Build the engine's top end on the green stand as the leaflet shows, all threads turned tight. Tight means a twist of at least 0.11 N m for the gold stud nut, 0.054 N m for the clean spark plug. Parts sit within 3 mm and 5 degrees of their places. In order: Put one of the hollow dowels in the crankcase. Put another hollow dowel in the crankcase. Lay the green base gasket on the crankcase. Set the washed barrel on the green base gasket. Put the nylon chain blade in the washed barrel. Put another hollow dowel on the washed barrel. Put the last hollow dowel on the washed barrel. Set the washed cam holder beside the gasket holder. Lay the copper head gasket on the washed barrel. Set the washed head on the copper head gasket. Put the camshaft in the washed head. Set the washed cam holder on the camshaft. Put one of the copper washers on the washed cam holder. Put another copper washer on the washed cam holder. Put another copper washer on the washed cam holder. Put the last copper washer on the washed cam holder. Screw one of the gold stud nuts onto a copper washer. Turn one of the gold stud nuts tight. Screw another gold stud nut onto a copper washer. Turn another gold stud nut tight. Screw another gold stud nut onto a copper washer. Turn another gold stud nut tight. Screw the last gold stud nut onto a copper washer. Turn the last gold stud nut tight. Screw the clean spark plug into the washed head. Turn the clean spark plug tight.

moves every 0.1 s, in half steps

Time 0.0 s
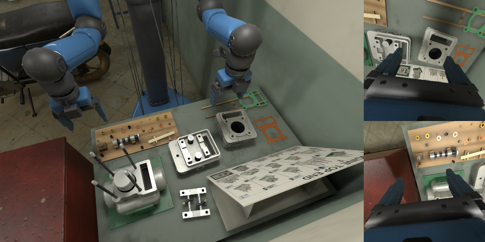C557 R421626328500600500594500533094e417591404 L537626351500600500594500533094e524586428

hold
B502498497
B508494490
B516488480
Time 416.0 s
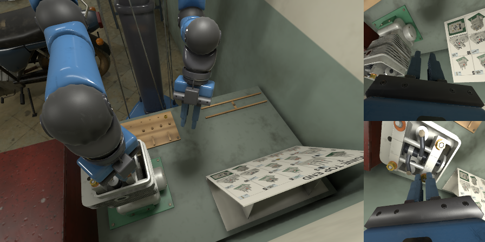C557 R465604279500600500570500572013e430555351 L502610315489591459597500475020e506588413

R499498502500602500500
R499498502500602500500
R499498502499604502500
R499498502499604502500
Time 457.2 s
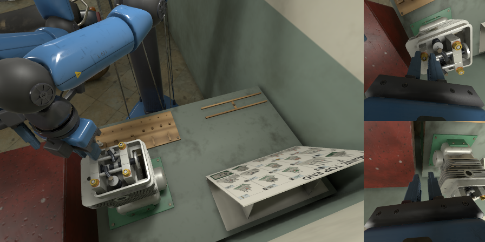C557 R405610301522591464585500552020e397587396 L442604291500600500599500486019e475552363

L500498500500396500500
L499498502500394500500
L500498500500394500500
L500500500500396500500
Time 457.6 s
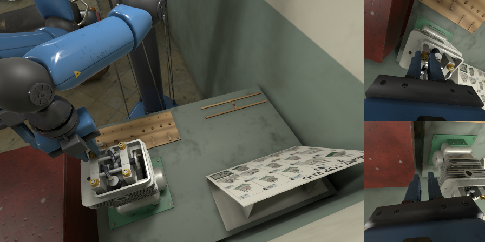C557 R405610301522591464585500552020e397587396 L442604291500600500578500562019e475552363

L502500501500396500500
L502498501499396502500
L500498500499396502500
L500500500500396500500
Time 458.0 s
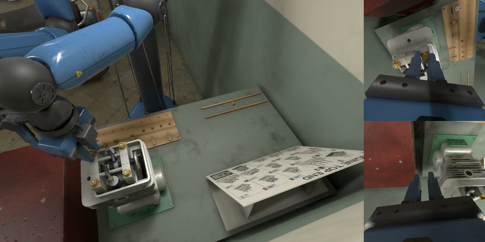C557 R405610301522591464585500552020e397587396 L442604291499600500510500600019e475553364

L500500500500402500500
L499500502500440500500
L499500502500480500500
hold
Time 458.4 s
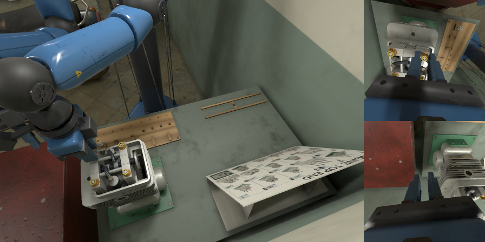C557 R405610301522591464585500552020e397587396 L442604291500600500473500596019e475553364

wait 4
L502500501
hold
hold
hold
L500498500500500500489
hold
hold
hold
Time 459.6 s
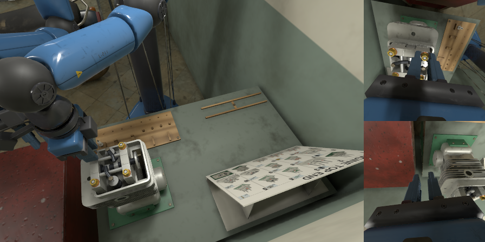C557 R405610301522591464585500552020e397587396 L442604291500600500473500596015e475553364

hold
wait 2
L500500500500500500495
L500500500500524500500
L500500500500566500500
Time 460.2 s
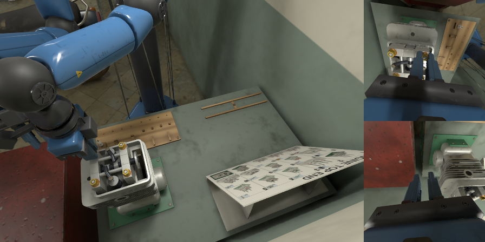C557 R405610301522591464585500552020e397587396 L442604291500600500480500598012e475553364

L500500500500594500500
L500500500500602500500
L500500500500602500500
L502500501498604499500
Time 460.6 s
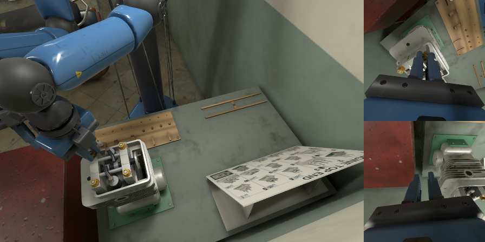C557 R405610301522591464585500552020e397587396 L442604291500600500552500585012e475552363

L502500501498604499500
L502500501500604500500
L501500503501602498500
L501500503501602498500
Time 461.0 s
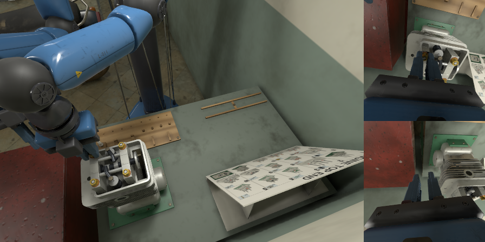C557 R405610301522591464585500552020e397587396 L442604291500600500597500522012e475553364

L501500503500604500500
L501500503500604500500
L504500502501604498500
L504500502501604498500
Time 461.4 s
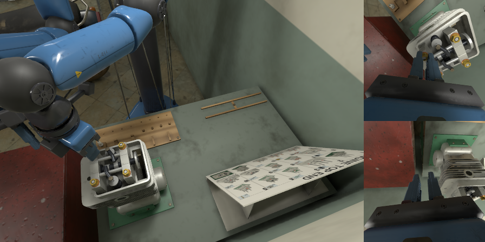C557 R405610301522591464585500552020e397587396 L442604291500600500584500445012e475553364

L504500502501602498500
L504500502498604499500
L504500502498604499500
L504500502501604498500
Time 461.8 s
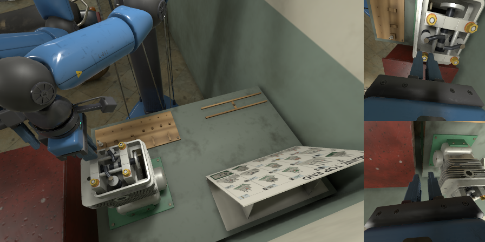C557 R405610301522591464585500552020e397587396 L442604291499600499529500404012e475553364

L504500500501602498500
L504500500499602497500
L504500500498604499500
L504500500500604500500
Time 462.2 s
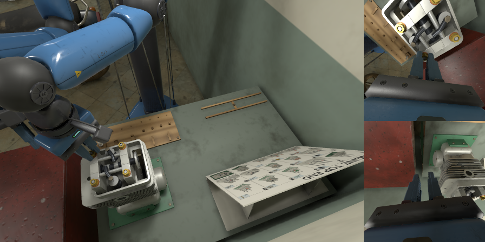C557 R405610301522591464585500552020e397587396 L442604291500600500444499417012e475553364

L504500500500604500500
L504500500498604499500
L503500499498604499500
L503500499499604497500
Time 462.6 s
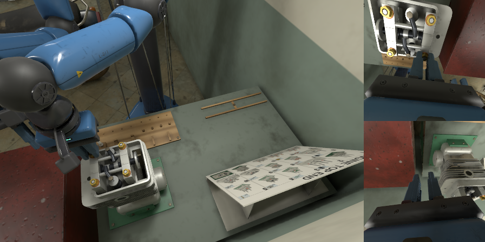C557 R405610301522591464585500552020e397587396 L442604291499600500402499481013e475553364

L502500501501582498500
L502500501500538500500
L504500502500510500500
hold
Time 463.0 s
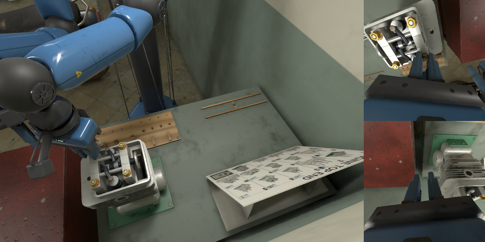C557 R405610301522591464585500552020e397587396 L442604291500600500402500518014e475553364

hold
L502500501500500500510
L502500501500500500506
hold
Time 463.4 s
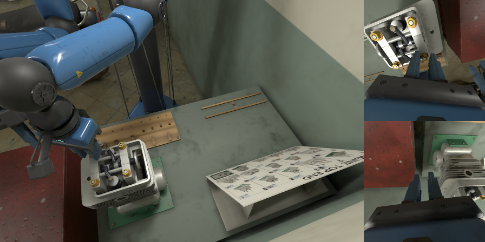C557 R405610301522591464585500552020e397587396 L442604291500600500402500519024e475553364

L502500501
L500498500500476500500
L500496500500434500500
L499496502500404500500
